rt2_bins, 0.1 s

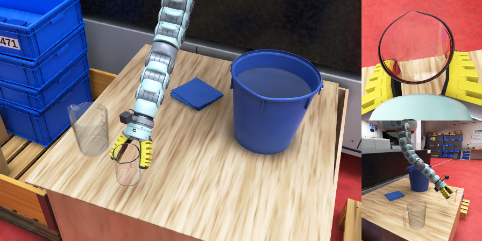R 517 292 707, 52 56 -65, 73 -68 0, 60. Camera 668 974 1444, -30 -70 -65, -93 38 2

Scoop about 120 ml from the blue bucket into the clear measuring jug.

0 128 127 135 128 128 128 107
